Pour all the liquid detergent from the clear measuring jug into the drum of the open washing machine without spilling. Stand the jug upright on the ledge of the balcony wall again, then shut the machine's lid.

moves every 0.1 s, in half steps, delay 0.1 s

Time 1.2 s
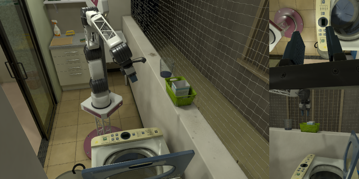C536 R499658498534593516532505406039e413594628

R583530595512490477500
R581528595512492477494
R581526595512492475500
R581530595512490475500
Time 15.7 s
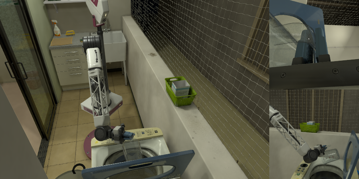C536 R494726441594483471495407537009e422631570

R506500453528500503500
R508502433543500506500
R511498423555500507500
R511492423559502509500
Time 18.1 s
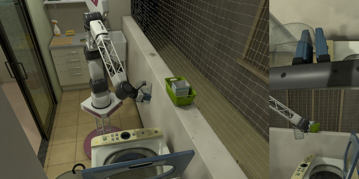C536 R524699507584547526531497405009e419600615

R536470629506488501500
R534472629502488500500
R534474629502488498500
R536472629502488498500
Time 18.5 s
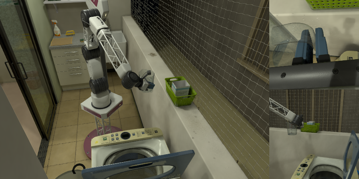C536 R532693534581546535539503408009e412598631

R536472627502488500500
R539474623502490500500
R556480609500490498500
R575486592500490498500
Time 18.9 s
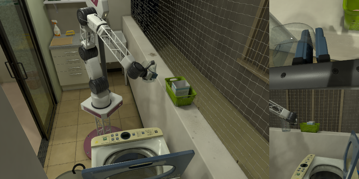C536 R540688561579546541545503411009e403598642

R597494567502490500500
R613500550502492500500
R620506539502492500500
R614510534502492498500
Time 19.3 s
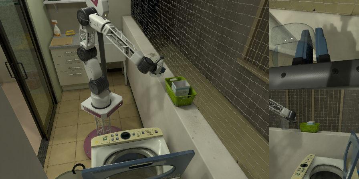C536 R559686576576546546550503414009e407597637

R589516526
R562522516
R535522509500498500500
R516524505
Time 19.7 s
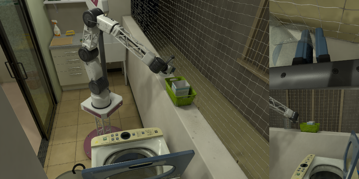C536 R578689582575545549553503415009e420598629

R506514501
R502508500502500500500
hold
hold
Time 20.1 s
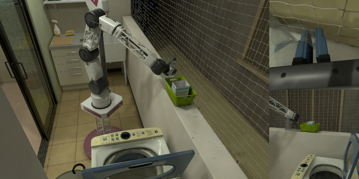C536 R580693583574546549554503416009e423599628

hold
R500500500500500500512
hold
hold
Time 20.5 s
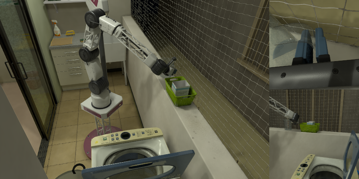C536 R580693582574546549554503416009e423599628

hold
hold
hold
hold
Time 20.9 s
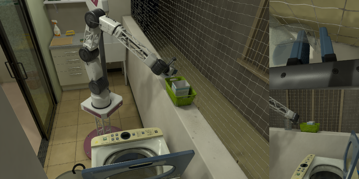C536 R580693582574546549554503416021e423599628

hold
R494498497
R487494493
R476486484
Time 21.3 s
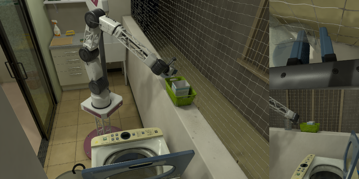C536 R580693582574546549554503416021e423599628

R462478477
R445470471496498500500
R431468466490498499500
R412464464482496498500
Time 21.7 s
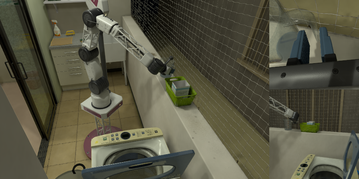C536 R572689578574546549554503416021e417598631

R400462461476492498506
R407470446466488499500
R425480425456484500517
R450490398446478501500
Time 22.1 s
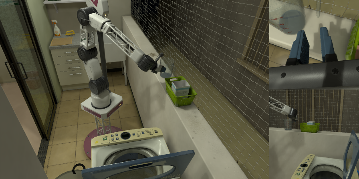C536 R552681568572553544559487420027e405597639

R471498378440474502511
R480504369436472504500
R484504365436470504512
R485506363438466508500
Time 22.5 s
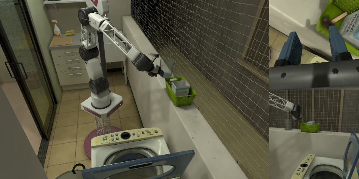C536 R544680544565569531571458444049e408597636

R483506363439464512511
R483508363441462513500
R483508363443460515512
R483508363446460519500
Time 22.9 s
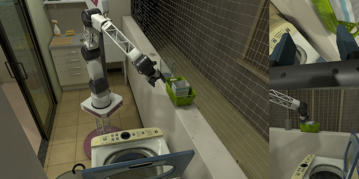C536 R540681516554583513584447486072e417597625

R483508361446458523507
R483510363448456525500
R483510363450456527500
R483510363455454530500
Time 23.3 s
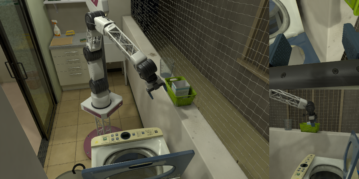C536 R537683487540591494588464531091e426600612

R483512363457454534500
R483512363459454538500
R483512363461454540500
R484514365466454541500
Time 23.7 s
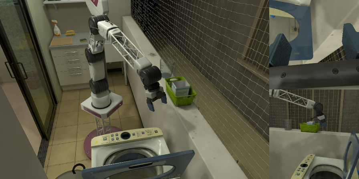C536 R532685458523594475576499566091e435604597

R484514365468454545500
R481516363470456547500
R483516363474456549500
R484516365479458552500
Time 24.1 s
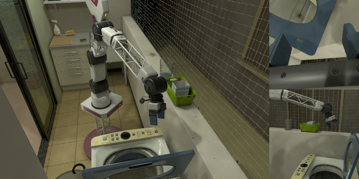C536 R528687429504591459545535582091e444610580

R484516367481460554500
R485518377482462550500
R490522390486468543500
R496530416489478529500
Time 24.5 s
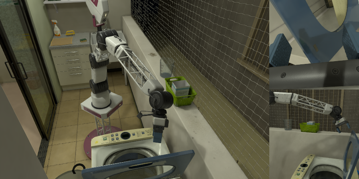C536 R524690402486583445502555583091e453620562

R503538442493488517500
R504540461
R506544473498498502500
R506542477
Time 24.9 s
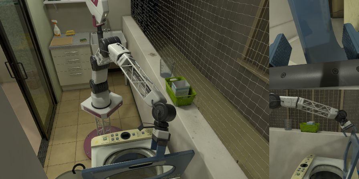C536 R524697388480577440485558580091e457628551

R506536479
R503526486
R501516492
hold
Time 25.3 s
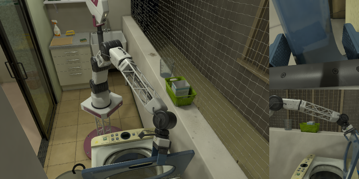C536 R525705384480577439484559580091e459631547

hold
hold
hold
R498500504500500500496
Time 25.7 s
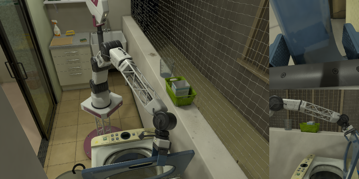C536 R525706384480577439485559579091e459632547

R497498512
R495494529500502502500
R492490543
R491492557499504506496
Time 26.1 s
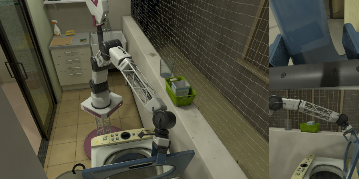C536 R524705387480577439485559579089e459630549

R488494567499506508496
R487496578499506508496
R486500584497506508496
R484502588497508508496
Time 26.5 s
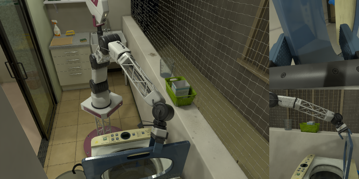C536 R522703400474575439485559579081e456623559

R484504592497508508496
R482510592495506509496
R482514590495506509496
R484522588495508507496
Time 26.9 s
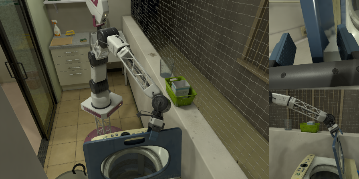C536 R518704420467571438485561578073e452617573

R486532584493508507496
R485544580493506507496
R487550576492504505496
R486556570492506503496
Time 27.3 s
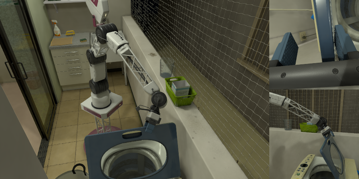C536 R515712438460566436485564575066e448614583

R488560567490506503496
R488566563490506503496
R489570559490506503496
R491574555492504503496
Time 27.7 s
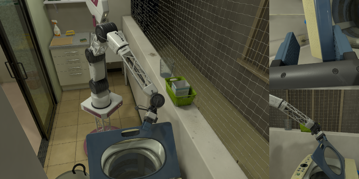C536 R512725453456560433486569571058e448614589

R492576549492504503496
R492582543492504501496
R494586539492502501496
R495586531492504503497
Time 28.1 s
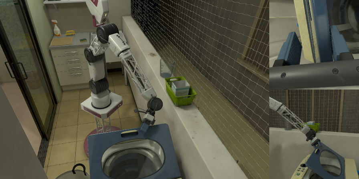C536 R509741464455556430487574566051e449617591

R494582525492504503500
R496574518492504503500
R497564512492506503500
R499552508494506503500
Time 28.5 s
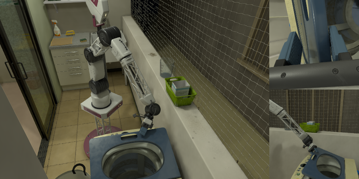C536 R508758471457552426488578562049e453622589

R499542506494504503500
R498532504
R500524504496504502500
R500516502
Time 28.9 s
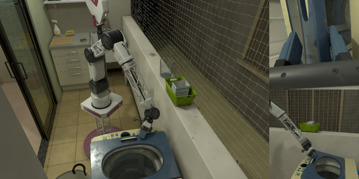C536 R508768473456549425489580559049e457627586

R500508502
R500500504
R499496508500500500500
R497494516
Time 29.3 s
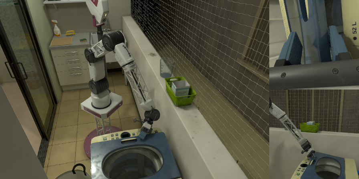C536 R507771474455547425489581558049e459629585

R496492524502500500496
R493488529504500502500
R489482531506500501500
R485472530514500503500
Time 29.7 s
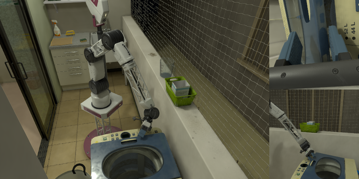C536 R506770478455548425488580558049e457627588

R480466522520500504496
R484474499522500504500
R496482474520502502496
R502500462516502503500
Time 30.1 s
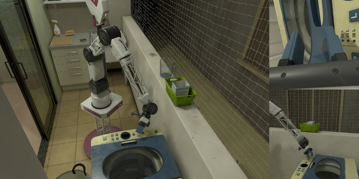C536 R503764482454556431486572568041e452621592

R506514457512500503496
R505534467
R504546480504500502496
R503548490
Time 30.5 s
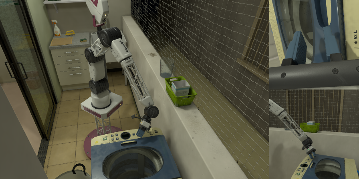C536 R504766474452561437486565574033e455623586

R501538494502500500496
R500530498
R500524498500500500496
R500528498
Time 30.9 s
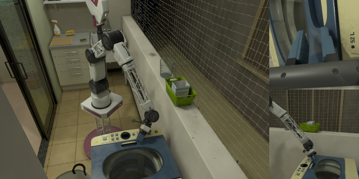C536 R504773473452562438485564576024e458626581

R500528496500500498496
hold
R500500500500500500500
hold
